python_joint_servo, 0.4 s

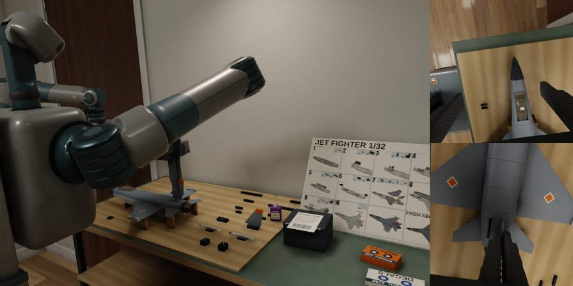R joints 110 17 -112 113 -77 71 -1, 506 -31 921, 0 -4 -100, 100 0 0, 3. L joints 124 59 -116 130 -75 82 -24, 455 300 990, 0 0 -100, 100 0 0, 128. Torso joints 647. Base. Camera -350 -816 1315, 80 57 -20, 57 -82 -6
right.servo_j([1.923, 0.302, -1.949, 1.966, -1.348, 1.245, -0.016])
right.gripper.move(0.003)
left.servo_j([2.161, 1.022, -2.024, 2.261, -1.308, 1.437, -0.418])
left.gripper.move(0.128)
torso.move(0.647)
base.move(0.000, 0.000, 0.000)

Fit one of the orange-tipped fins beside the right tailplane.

right.servo_j([1.917, 0.299, -1.951, 1.962, -1.353, 1.243, -0.016])
right.gripper.move(0.004)
